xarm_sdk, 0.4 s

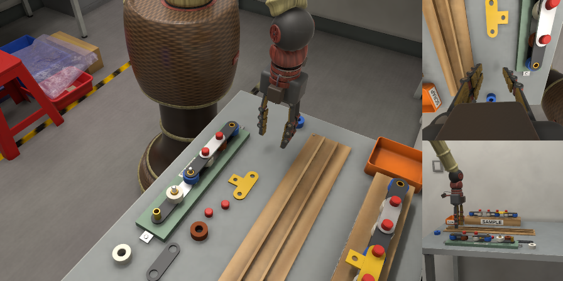R 432 -381 856, -1 0 -100, -98 19 1, 52. Base. Camera 531 -1027 1481, -27 64 -72, 93 37 -1
arm.set_servo_cartesian([432.0, -380.9, 856.5, 179.7, -0.3, -100.9])
arm.set_gripper_position(336)
base.move(0.0, 0.0, 0.0)

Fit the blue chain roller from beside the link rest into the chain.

arm.set_servo_cartesian([457.8, -290.6, 846.0, 179.7, 0.2, -100.9])
